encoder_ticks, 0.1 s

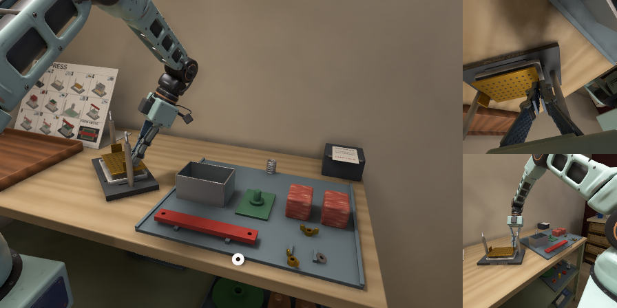R joints 11 46 2 80 19 78 -149, 523 12 83, -31 39 -87, -75 -66 -3, 3. Torso joints 361. Base. Camera -173 -371 440, 90 15 -40, 18 -98 5
2172,2572,2071,2953,2262,2935,353,3,361,0,0,2048

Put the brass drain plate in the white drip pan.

2185,2563,2076,2989,2275,2905,339,0,361,0,0,2048
